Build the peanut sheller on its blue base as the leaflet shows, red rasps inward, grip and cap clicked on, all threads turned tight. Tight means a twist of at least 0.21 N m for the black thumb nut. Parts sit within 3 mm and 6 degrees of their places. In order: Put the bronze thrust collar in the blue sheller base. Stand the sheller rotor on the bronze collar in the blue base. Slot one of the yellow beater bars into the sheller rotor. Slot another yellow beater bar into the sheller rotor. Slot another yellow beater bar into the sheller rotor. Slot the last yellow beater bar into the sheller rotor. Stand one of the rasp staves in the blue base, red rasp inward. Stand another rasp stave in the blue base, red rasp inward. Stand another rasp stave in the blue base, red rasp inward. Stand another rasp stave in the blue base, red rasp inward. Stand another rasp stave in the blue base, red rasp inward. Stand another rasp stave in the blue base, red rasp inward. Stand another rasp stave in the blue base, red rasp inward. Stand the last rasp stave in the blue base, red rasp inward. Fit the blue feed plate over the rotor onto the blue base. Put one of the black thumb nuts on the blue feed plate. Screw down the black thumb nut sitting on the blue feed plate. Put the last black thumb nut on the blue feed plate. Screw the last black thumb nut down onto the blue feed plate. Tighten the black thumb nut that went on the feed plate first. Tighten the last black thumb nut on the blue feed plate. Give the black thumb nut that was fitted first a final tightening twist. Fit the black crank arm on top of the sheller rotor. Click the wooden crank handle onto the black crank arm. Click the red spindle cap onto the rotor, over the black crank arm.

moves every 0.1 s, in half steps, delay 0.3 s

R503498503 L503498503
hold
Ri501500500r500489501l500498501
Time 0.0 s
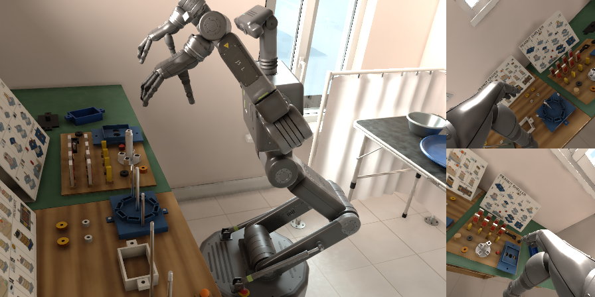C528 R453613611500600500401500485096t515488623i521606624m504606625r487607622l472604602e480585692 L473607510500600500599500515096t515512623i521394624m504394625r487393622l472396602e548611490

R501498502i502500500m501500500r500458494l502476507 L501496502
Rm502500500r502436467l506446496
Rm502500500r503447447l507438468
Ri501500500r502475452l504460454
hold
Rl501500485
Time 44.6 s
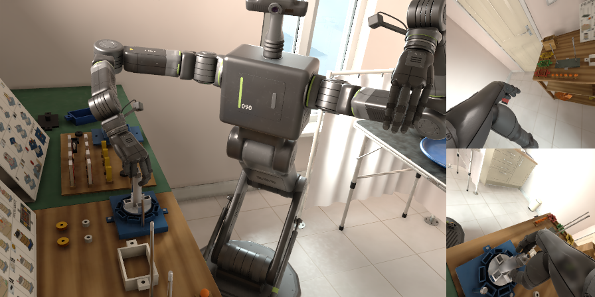C528 R451669512503600501577498436035t514521624i524572626m506571625r490541560l478540555e413610599 L596584459500600500540500591096t515512623i521394624m504394625r487393622l472396602e644599502

Rr500500501
Rl501500501
R499492503
R499462503
R500428500e501474504
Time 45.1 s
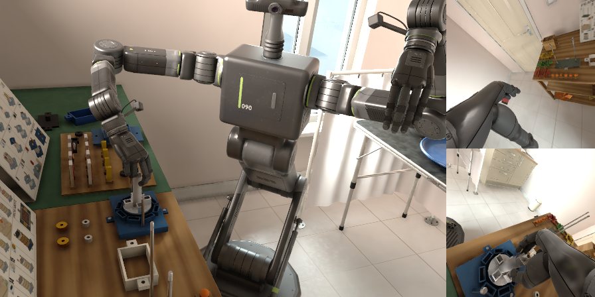C528 R451669512503600501577498436035t515522624i524572626m506571625r490540565l478539559e413610599 L596584459500600500540500591096t515512623i521394624m504394625r487393622l472396602e644599502

R500412500e503468503
R501416502e504470501
R501446502
hold
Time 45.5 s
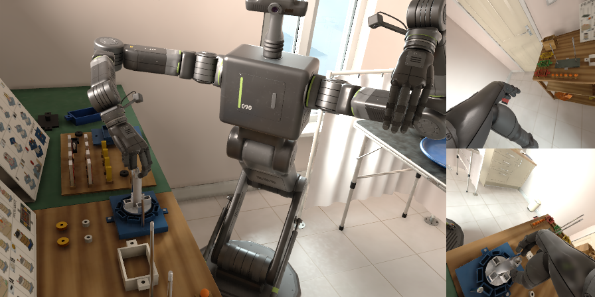C528 R451660512503600501577498436035t515522624i524572626m506571625r490540566l479539559e413607600 L595584459500600500540500591096t515512623i521394624m504394625r487393622l472396602e644599502

hold
hold
hold
Ri500502500
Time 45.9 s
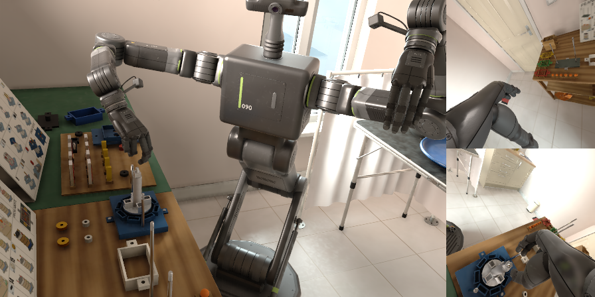C528 R451651512503600501577498436035t515522624i524572626m506571625r490540566l479539559e413603600 L596584459500600500540500591096t515512623i521394624m504394625r487393622l472396602e644599502

Rt500493502i499510502m499491494
Rt500480502i496522501m499480479
Rt500471500i495525500m500474460
Rt500473497i494524496m501482457
Ri494514497
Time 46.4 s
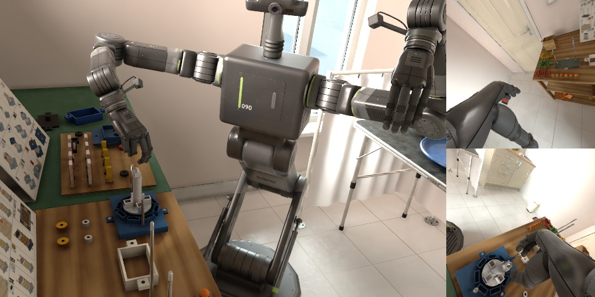C528 R451651512503600501577498436039t515518625i523578627m506566622r490540566l479539559e413603600 L596584459500600500540500591096t515512623i521394624m504394625r487393622l472396602e644599502

Rm501498490
Rm500500496
hold
Ri500501500
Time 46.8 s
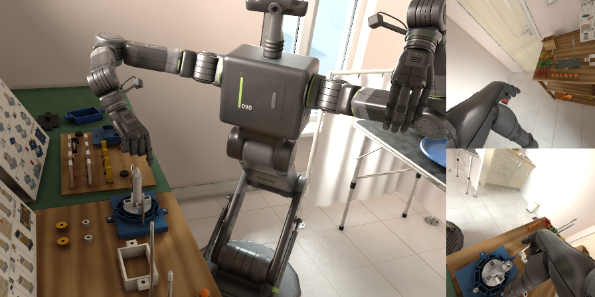C528 R451651512503600501577498436070t515489623i516604625m506544577r490540566l479539559e413603600 L595584459500600500540500591096t515512623i521394624m504394625r487393622l472396602e644599502

hold
hold
R494486513500504500500t500507502i500498501
R484476522500510500500t500512502i500493502
R477480533500514500500t500516502i500489502
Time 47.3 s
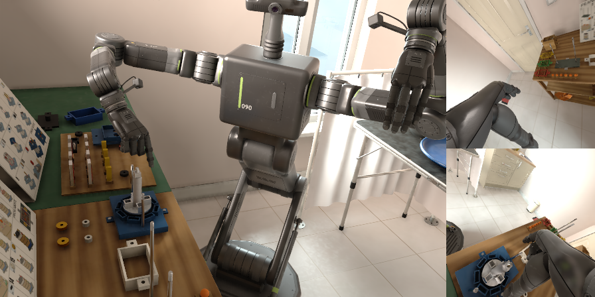C528 R451651512503600501577498436073t515488623i515606623m506544574r490540566l479539559e413603600 L596584459500600500540500591096t515512623i521394624m504394625r487393622l472396602e644599502

R473494539500514500500t500512500i500489501
R471504539498514501500t500509499i500488500
R470510537500514500500t500508499i500490499
R472514537501514502500t500512500i500489500
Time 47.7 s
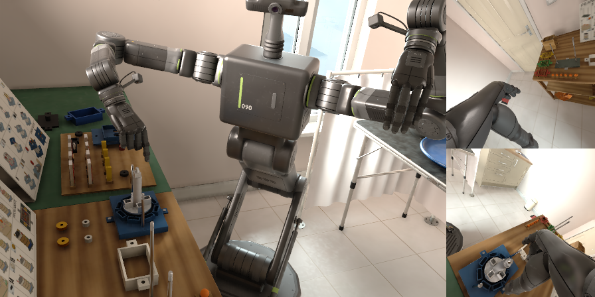C528 R449648515503600501573498432058t515499625i515599625m506544574r490540566l479539559e413603605 L596584459500600500540500591096t515512623i521394624m504394625r487393622l472396602e644599502

R472516537501514502500t500514500i500488500
R474518536501514502500i500487500
R472520537500514500500t500509500i500488500
R474520536500514500500t500501500i500495500
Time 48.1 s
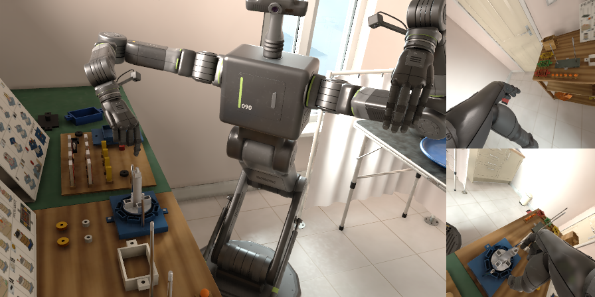C528 R443650523503600500566498425039t515510624i515585625m506544574r490540566l479539559e412606615 L595584459500600500540500591096t515512623i521394624m504394625r487393622l472396602e644599502

R474520534501514502500t501506499i501493499m500500499r500500499l500500499
R475522534501514502500t500499500i500498500m500500501r499500500l500499500
R475524532501514502500t500503500i500496500m500500501
R475524534500512500500t500501500i500499500m500500501r500500501l500500501
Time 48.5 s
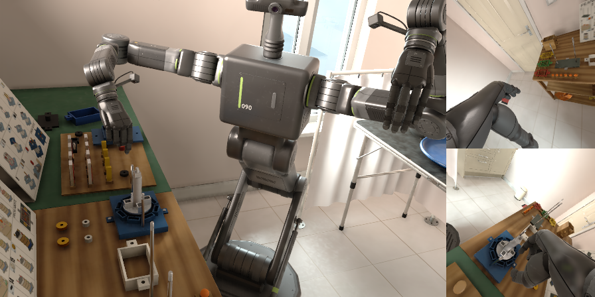C528 R437655530502600500558498419021t515522624i515572625m506544574r490540566l479539559e413610625 L595584459500600500540500591096t515512623i521394624m504394625r487393622l472396602e644599502

R475524532500512500500t501514497i501487497m500500498r500501499l500501499
R475526532501512502500t500501500i500499500m500500499r500500501l500501500
R477526531501512502500t500505499i500496499r500500499
R479528530500512500500t499495502i499506502m500500501r500500501
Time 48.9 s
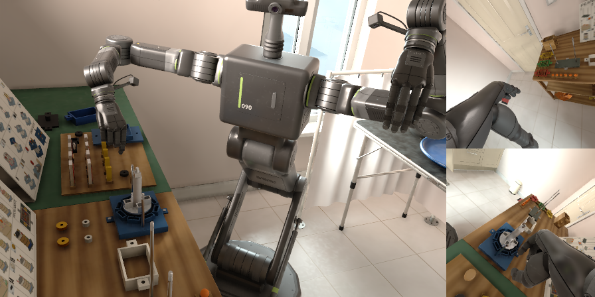C528 R432660537501600500550499413017t515524624i516568625m506543575r490540566l479539559e415613634 L595584459500600500540500591096t515512623i521394624m504394625r487393622l472396602e644599502

R478530529500512500500i499503501
R478532529501512502500t500497501
R480532528501512502500
R481534525500510500500
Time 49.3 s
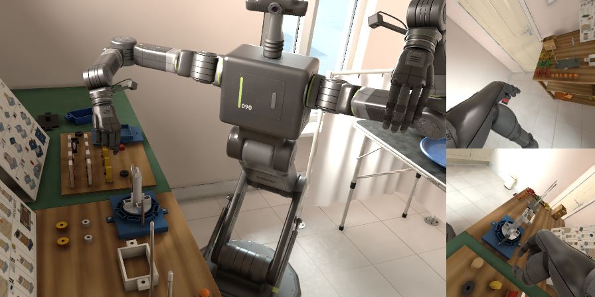C528 R427665543501600500542499409010t515529623i516564624m506543574r490540566l478540559e417616641 L595584459500600500540500591096t515512623i521394624m504394625r487393622l472396602e644599502

R482536523500508500500e513512521
R486538515501506502500e508510512
R492538509e504508507
R497526503500502500500
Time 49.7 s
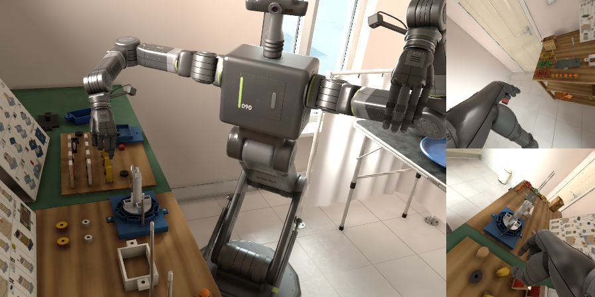C528 R423672549500600500535500406014t515526624i515567625m506543574r490540566l478540559e420618647 L595584459500600500540500591096t515512623i521394624m504394625r487393622l472396602e644599502

R499516503
R500506500
hold
hold
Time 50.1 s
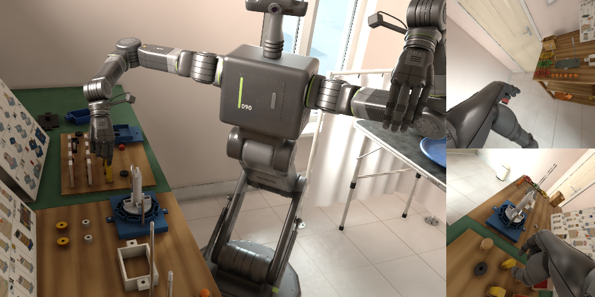C528 R421680552500600500532500405014t515526624i515567625m506543574r490540566l478540559e421619649 L595584459500600500540500591096t515512623i521394624m504394625r487393622l472396602e644600502

R500500500
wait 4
R501498497
R501500496
hold
hold
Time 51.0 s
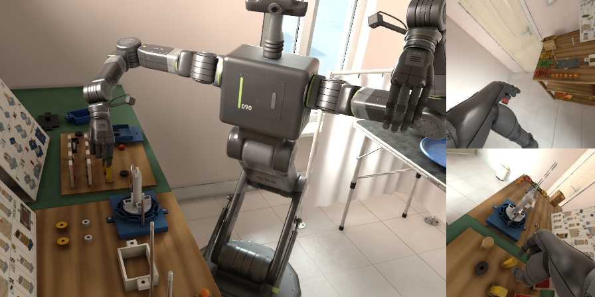C528 R421681552500600500532500405014t515526624i515567625m506543574r490540566l478540559e421619649 L595584459500600500540500591096t515512623i521394624m504394625r487393622l472396602e644600502

hold
R500516500
R502534499498502501500
R502536499
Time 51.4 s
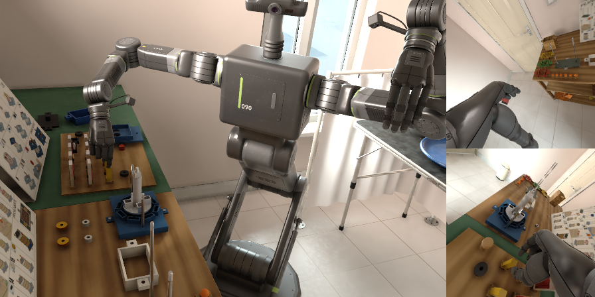C528 R421681551500600500532500405014t515526624i515567625m506543574r490540566l478540559e421619648 L595584459500600500540500591096t515512623i521394624m504394625r487393622l472396602e644600502

R500526500
hold
R500504500
hold
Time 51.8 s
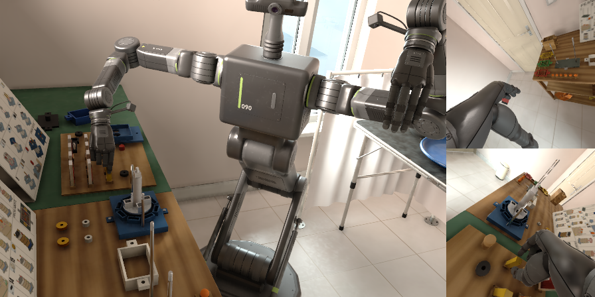C528 R421687551500600499531499405014t515526624i515567625m506543574r490540566l478540559e420619648 L595584459500600500540500591096t515512623i521394624m504394625r487393622l472396602e644600502

Rt500506500i500495500
hold
Rt500506500i500494500
Rt500505500i501494500
Rt500504500i501494500
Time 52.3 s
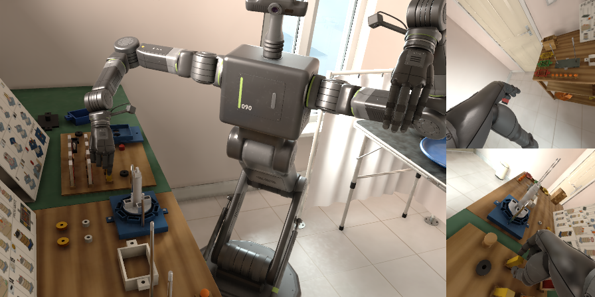C528 R421688551500600499531499405011t515529625i515565626m506543574r490540566l478540559e420619647 L595584459500600500540500591096t515512623i521394624m504394625r487393622l472396602e644600502

Rt500504500i501494500
Rt500501499i500498499
Rt500506498i501494498m500500499r500500499
Rt501512496i502489496m500500497r500500497l500500497
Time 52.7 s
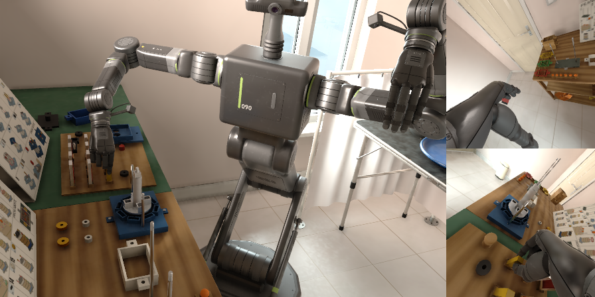C528 R421688551500600499531499405002t515534625i516559626m506543574r490540566l478540559e420619647 L595584459500600500540500591096t515512623i521394624m504394625r487393622l472396602e644600502

Rt501515495i502486495l501500497
Rm500500497r500500497
Ri502486495m500500497r500500497l501501498
Rm500500497l501500498
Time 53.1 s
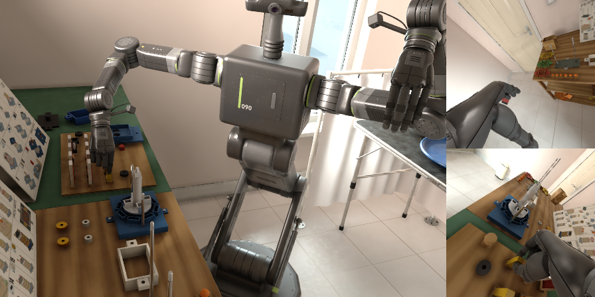C528 R421688551500600499531499405000t515535624i516557626m506544572r490540564l478540558e420619647 L595584459500600500540500591096t515512623i521394624m504394625r487393622l472396602e644600502

Rm500500497r500500497l500500498
Rm500500497r500500497l500500498
hold
R500494500m500500497r500501497l500501498
R500488500
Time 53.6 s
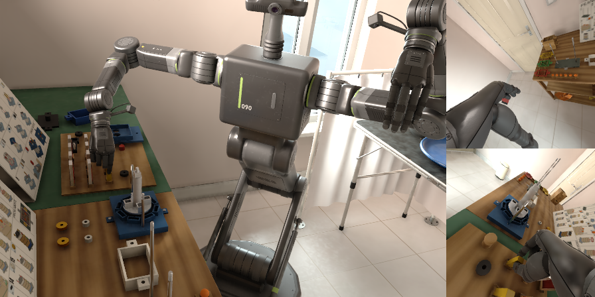C528 R421688551500600499531499405000t515535624i516557625m506544569r490540561l479540555e420619647 L595584459500600500540500591096t515512623i521394624m504394625r487393622l472396602e644600502

R502482499
R503478497t502514496m500501498r500501499l500501498
R508464487
R516448471500498500500
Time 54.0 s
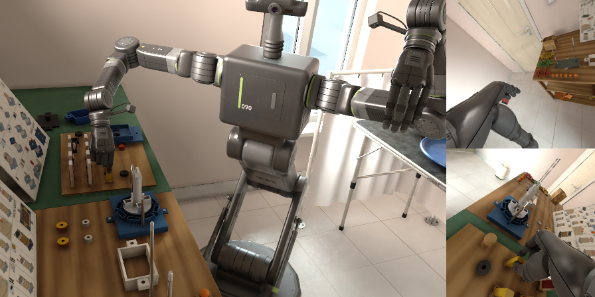C528 R421687551500600499531499405000t515535624i516557625m507544565r490541558l478541553e420619648 L595584459500600500540500591096t515512623i521394624m504394625r487393622l472396602e644600502

R531434443502494499500t502514495m500500499r499501499
R546428419502492499500
R557428400500492500500
R562434395500492500500e470458392
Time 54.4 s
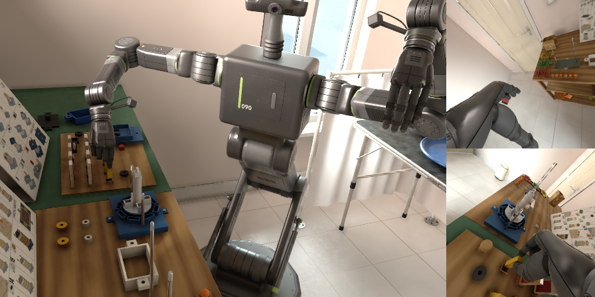C528 R423680549500600499531499405001t515535624i516557626m507545564r490542557l478542551e420618647 L595584459500600500540500591096t515512623i521394624m504394625r487393622l472396602e644600502

R563448392500490500500e481454382
R562466395500490500500e492456382
R554498410498492501500e497472398
R540526430498496501500
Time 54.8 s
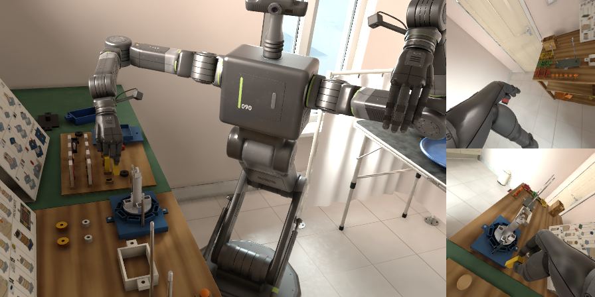C528 R433666530500600500537500407000t515536624i516557626m507545563r490542556l478542551e414612628 L595584459500600500540500591096t515512623i521394624m504394625r487393622l472396602e644599502

R523546461
R509550484499498498500
R502536499
R501518502
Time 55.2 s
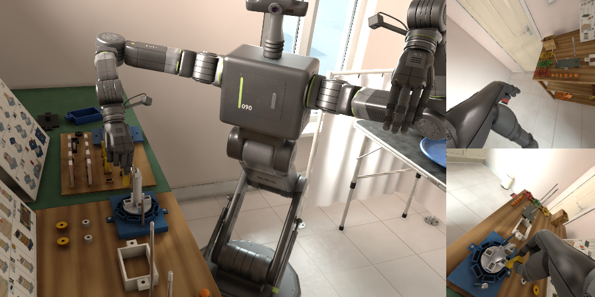C528 R444665511500600500542500409000t515536624i516557626m507545563r490542556l478542551e412606607 L596585459500600500540500591096t515512623i521394624m504394625r487393622l472396602e644599502

R501506502498500501500
hold
R499500503
hold
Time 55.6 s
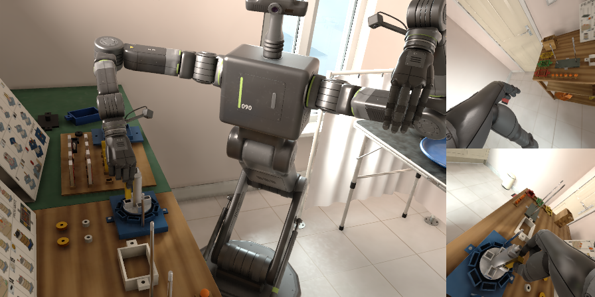C528 R445672509501600500543500410000t515536624i516557626m507545563r490542556l478542551e412608603 L595584459500600500540500591096t515512623i521394624m504394625r487393622l472396602e644599502

hold
R501498502
hold
hold
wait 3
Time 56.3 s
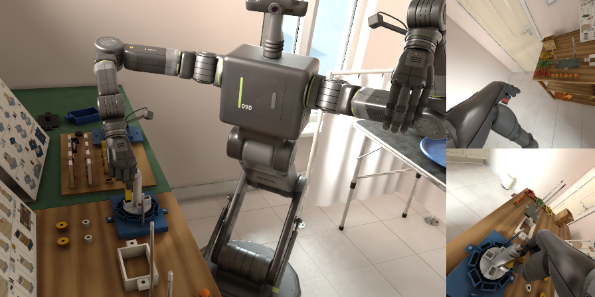C528 R445673509500600500543500410000t515536624i516557626m507545563r490542556l478542551e412609603 L596584459500600500540500591096t515512623i521394624m504394625r487393622l472396602e644599502

hold
R500500506496500499500
R501502508494500500500
R500504506
R498504501
R497506499
R499504498
R500504500
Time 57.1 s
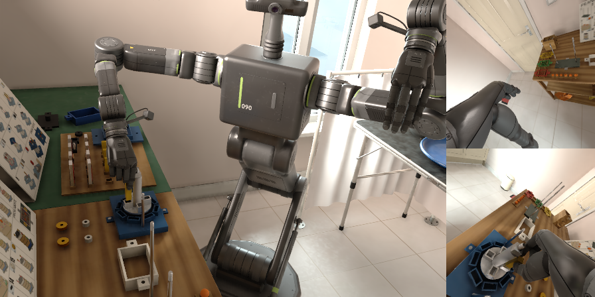C528 R445674510500600497543497410000t515536624i516557626m507545563r490542556l478542551e412609605 L595584459500600500540500591096t515512623i521394624m504394625r487393622l472396602e644599502

R500504500
R501510502
R501514502
hold
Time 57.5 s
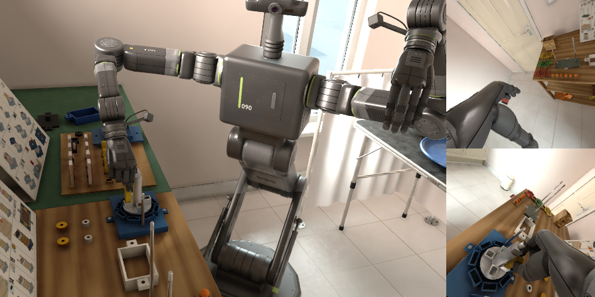C528 R445675509500600497543497410000t515536624i516557626m507545563r490542556l478542551e412610604 L596584459500600500540500591096t515512623i521394624m504394625r487393622l472396602e644599502

R499502503
hold
hold
hold
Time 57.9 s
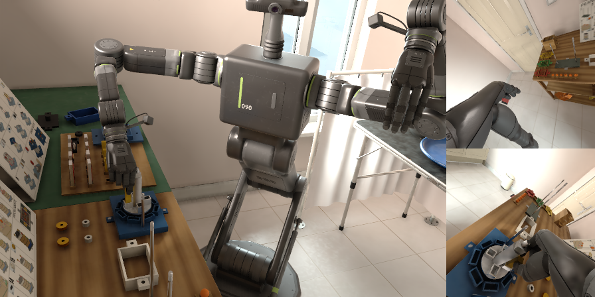C528 R445677509500600497543497410000t515536624i516557626m507545563r490542556l478542551e412610604 L595584459500600500540500591096t515512623i521394624m504394625r487393622l472396602e644599502

R501508502
R501516502t502510497i502489496
R501514502t501503499i501496499
Rt500499500i500501500
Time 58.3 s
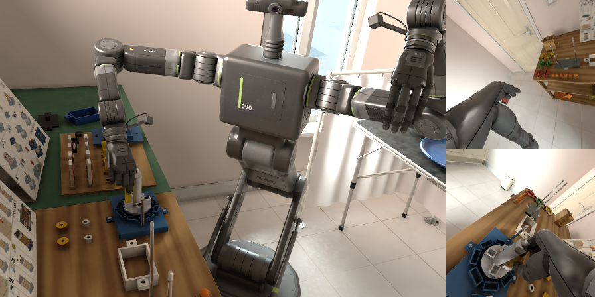C528 R445677509500600497543497410000t515536624i516557626m507545563r490542556l478542551e412611604 L596584459500600500540500591096t515512623i521394624m504394625r487393622l472396602e644599502

Rt500499500i500501500
Rt500498500i500502500
Rt500498500i500502500
Rt500495500i499505500m500500502r500499501l500499501
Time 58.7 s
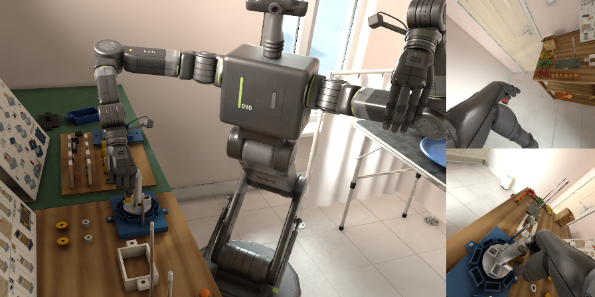C528 R445680509500600497543497410003t515534624i516559626m507545563r490542556l478542551e412611604 L596584459500600500540500591096t515512623i521394624m504394625r487393622l472396602e644599502

Rt500497500m500500504r501497503
Rm500499504r500498506l501498505
Rm500499507r500499505l501499504
Rm500500504l501499506
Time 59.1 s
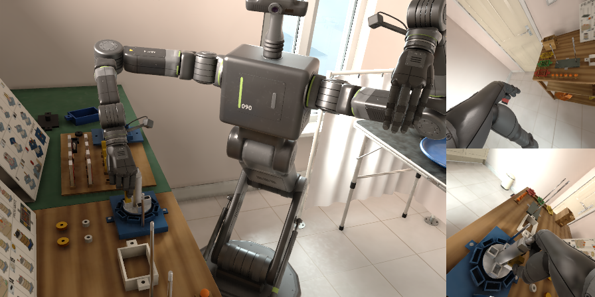C528 R445680509500600497543497410008t515531624i516562626m507545564r490542557l478541551e412611604 L595584459500600500540500591096t515512623i521394624m504394625r487393622l472396602e644599502

Rm500501504r500500502
Rm500500502r500500502l500499504
Rm499500502r500500502l500500502
R501494502m499500502r500500502
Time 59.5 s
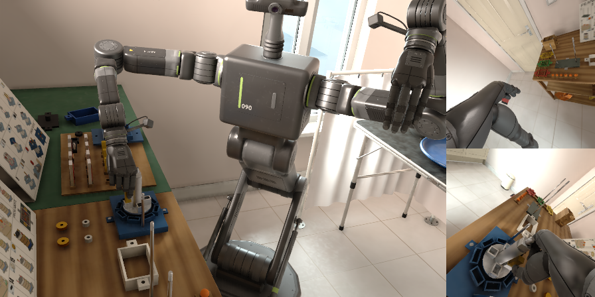C528 R445680509500600497543497410010t515530624i515564626m507544570r490540562l479540557e412611604 L596584459500600500540500591096t515512623i521394624m504394625r487393622l472396602e644599502

R498474501m500500502r500500502
R492452503e499482515
R468446511e499484523
R440454522500502500500t500498500i500502499e498494539
R412464538502504499500t500497500i500503499e498504556
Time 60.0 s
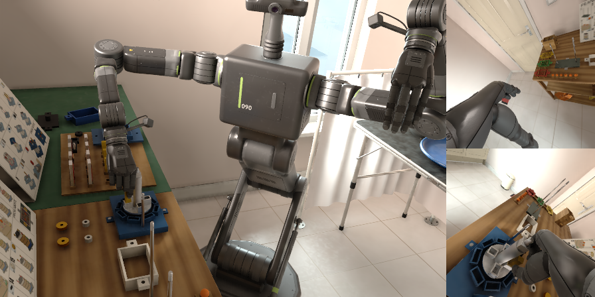C528 R445678509500600497543497410010t515530624i515564626m506544573r490540565l478539559e412611604 L595584459500600500540500591096t515512623i521394624m504394625r487393622l472396602e644599502

R397476556502506499500t500497500i500503500e500510568
R396484573502506499500e504514579
R406492589502506499500
R430502604503506501500
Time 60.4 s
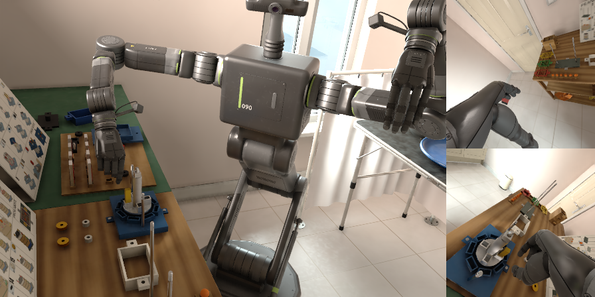C528 R434669513500600497542497409012t515528624i515565625m507544574r490540566l478539559e412609612 L596584459500600500540500591096t515512623i521394624m504394625r487393622l472396602e644599502

R451510618503508501500
R477516624503508501500
R496522626503506501500
R514528616503504501500
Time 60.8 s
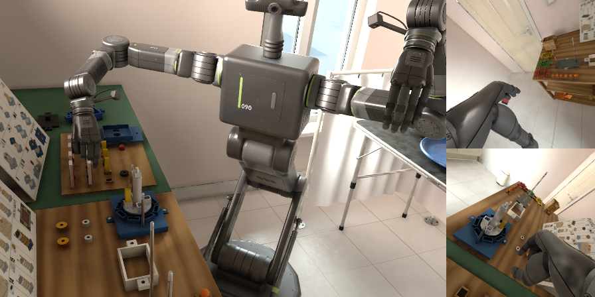C528 R415668531500600498537498407014t515527624i515567626m507544574r490540566l478539559e414613629 L595584459500600500540500591096t515512623i521394624m504394625r487393622l472396602e644599502

R524536602504504499500e556532591
R521540569e539522561
R515538537
R504528513
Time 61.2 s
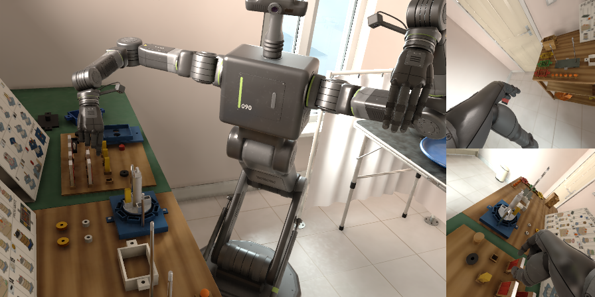C528 R413672556499600499533499406014t515527624i515567626m507544574r490540566l478539559e423619652 L595584459500600500540500591096t515512623i521394624m504394625r487393622l472396602e644599502

R501516502
R499508498500502500500
hold
hold
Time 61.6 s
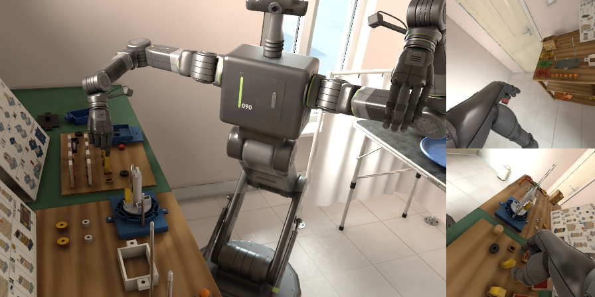C528 R416679566500600500532500405014t515527624i515567626m507544574r490540566l478539559e428622661 L596584459500600500540500591096t515512623i521394624m504394625r487393622l472396602e644599502

hold
hold
R499500498
hold
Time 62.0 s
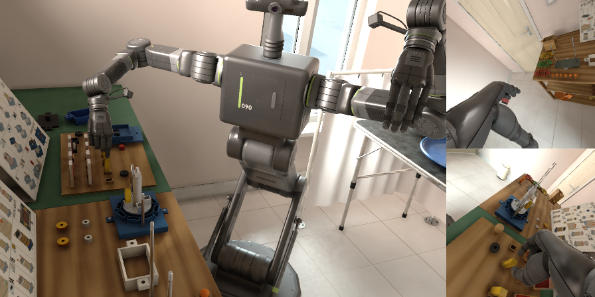C528 R416681566500600500531500405014t515527624i515567626m507544574r490540566l478539559e428622661 L595584459500600500540500591096t515512623i521394624m504394625r487393622l472396602e644599502

R501500496
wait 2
R500498500
hold
R500508500
R499528498
R499536498
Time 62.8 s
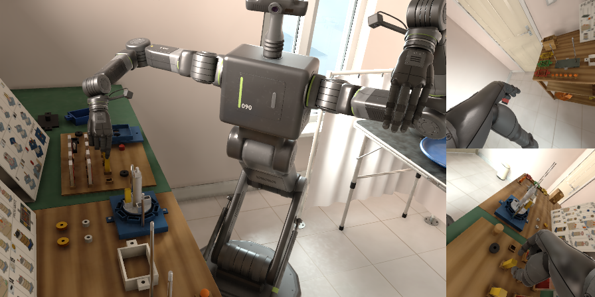C528 R416681565500600500531500405014t515527624i515567626m507544574r490540566l478539559e428622660 L595584459500600500540500591096t515512623i521394624m504394625r487393622l472396602e644599502

R500532500
R500518500
R500508500
hold
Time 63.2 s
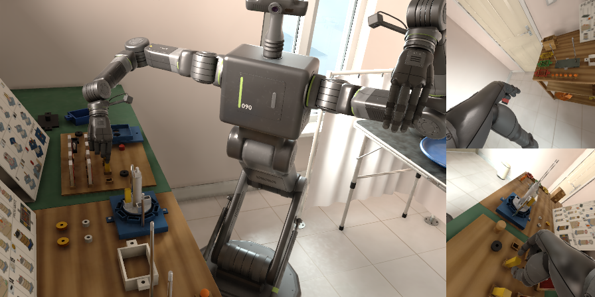C528 R416686565500600500531500405014t515527624i515567626m507544574r490540566l478539559e427621660 L595584459500600500540500591096t515512623i521394624m504394625r487393622l472396602e644599502

hold
Rt500505500i500494500
hold
Rt500505500i500494500
Rt500504500i501494500
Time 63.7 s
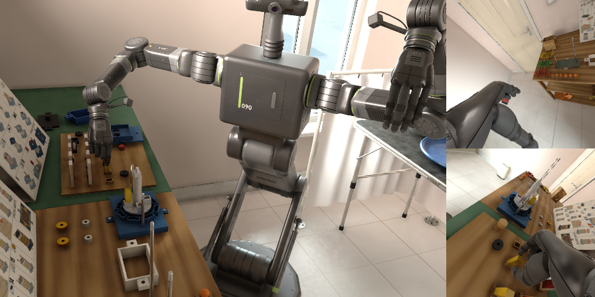C528 R416688565500600500531500405014t515527624i515567626m507544574r490540566l478539559e427621659 L596584459500600500540500591096t515512623i521394624m504394625r487393622l472396602e644599502

Rt500504500i501494500
Rt500504500i501494500
Rt500502500i501495500
Rt500505499i501494498
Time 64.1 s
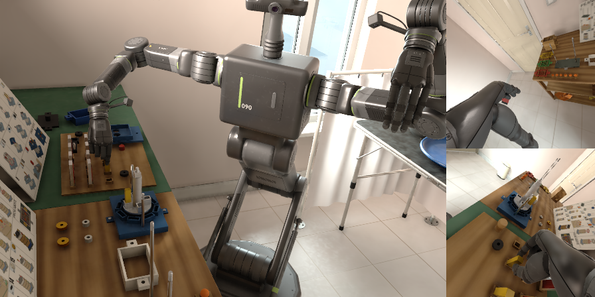C528 R416688565500600500531500405005t515533624i516560626m507544574r490540566l478539559e427621659 L595584459500600500540500591096t515512623i521394624m504394625r487393622l472396602e644599502

Rt501510496i502489495m500500497r500501498l501500498
Rt501515495i502486494r500500497
Rm500500497l501500497
Ri502486495m500500497r500500497
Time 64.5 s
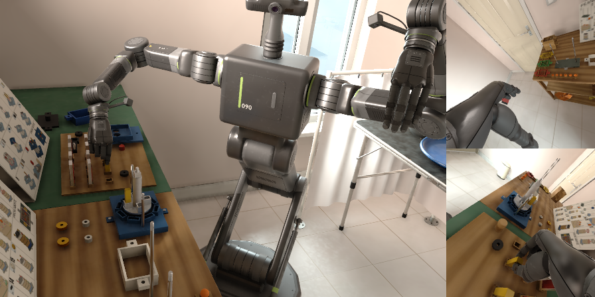C528 R416688565500600500531500405002t515533625i516557626m507544574r490540566l478539559e427621659 L596584459500600500540500591096t515512623i521394624m504394625r487393622l472396602e644599502

Rm500500497r500500497l501500498
Rm500500497l500500498
Rt502514495m500500497r500500497l500500498
hold
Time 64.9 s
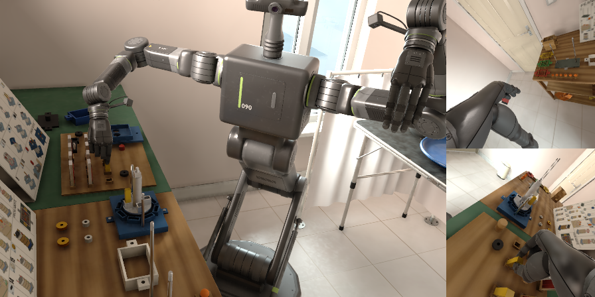C528 R416688565500600500531500405001t515535624i516556626m507544570r490540562l479539556e427621659 L595584459500600500540500591096t515512623i521394624m504394625r487393622l472396602e644599502

R501494497m500500497r500501497l500501498
R501490497
R500484500m500500497r500501498l500501498
R500478500
R503456497500502500500
